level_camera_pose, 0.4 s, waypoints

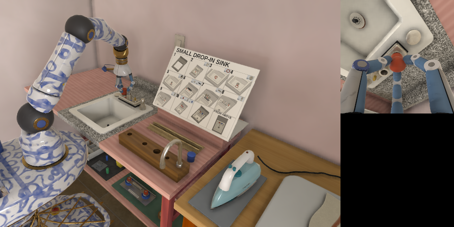R -217 543 1153, 2 100 6, 43 -6 90, 26, tips 0 -20 146, 19 11 146, -18 10 145. Base. Camera 1340, 3 51 86, 100 -6 0
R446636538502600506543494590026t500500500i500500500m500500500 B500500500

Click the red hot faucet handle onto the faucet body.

R446639538502600506543494590011t500522488i472485482m524484484
